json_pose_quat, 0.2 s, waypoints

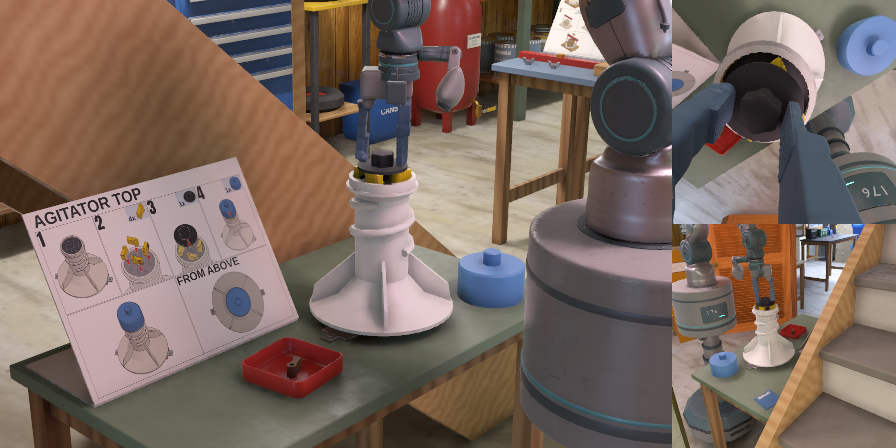R 488 95 289, 0 0 -100, -61 -80 0, 47. Base. Camera -925 1053 778, 81 -48 -34, -51 -86 0
{"arm": {"position": [0.488, 0.095, 0.289], "rotation": [0.001, -0.947, 0.320, -0.002], "gripper": 0.047}, "base": [0.000, 0.000, 0.000]}

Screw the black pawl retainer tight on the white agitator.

{"arm": {"position": [0.498, 0.091, 0.290], "rotation": [0.001, -0.994, 0.112, -0.001]}}
